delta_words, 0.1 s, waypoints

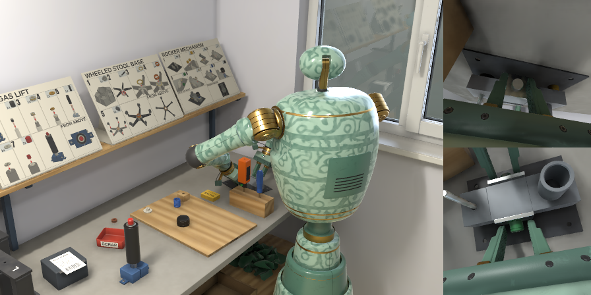R 172 1130 2288, -41 85 -32, -60 0 80, 36. L 89 1134 2222, 46 81 37, -61 -1 79, 32. Base. Camera 1164, 0 39 92, 100 0 0

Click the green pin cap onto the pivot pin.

R right 8 up 7 away 5 tipleft 1 L left 8 up 7 near 6 tipaway 0 B500500500
